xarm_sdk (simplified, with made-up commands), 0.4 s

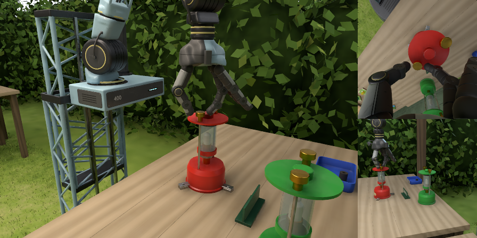R 561 -118 250, 0 0 -100, 73 68 0, 34, tips 0 -30 176, 30 122 159, 0 27 178, -30 121 161. Camera 876 -686 426, -53 79 -31, 83 56 0
arm.set_servo_cartesian([561.2, -117.5, 249.6, 180.0, -0.3, 132.9])
arm.set_gripper_position(188)
arm.move_thumb(0.0, -29.6, 175.7)
arm.move_index(30.3, 122.2, 159.3)
arm.move_middle(0.0, 27.4, 177.7)
arm.move_ring(-30.3, 120.6, 160.7)

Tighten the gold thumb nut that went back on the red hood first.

arm.set_servo_cartesian([561.3, -117.5, 243.4, 180.0, -0.4, 132.4])
arm.set_gripper_position(111)
arm.move_thumb(0.0, -21.5, 175.7)
arm.move_index(30.3, 124.8, 156.8)
arm.move_middle(0.0, 20.7, 177.7)
arm.move_ring(-30.3, 125.0, 156.4)
